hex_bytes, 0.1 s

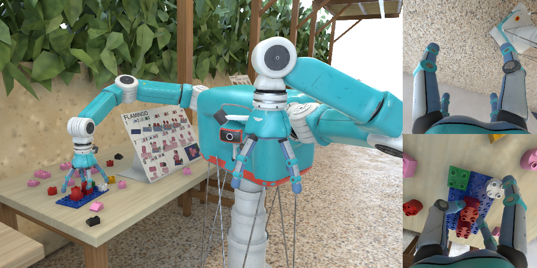R -409 443 1011, -1 100 1, 62 1 -78, 25, tips 0 -19 122, 76 0 122, 0 19 122, -76 0 121. L 123 208 537, 0 100 0, -58 0 82, 126, tips 0 73 123, 73 0 123, 0 -73 123, -73 0 123. Base. Camera 482, 0 24 97, 100 -1 0

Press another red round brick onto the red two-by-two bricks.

7F57F97AD800800800EC28007728748008008008008C38C0800800800800800800800800800000800800800800800800800800800800800800800800800
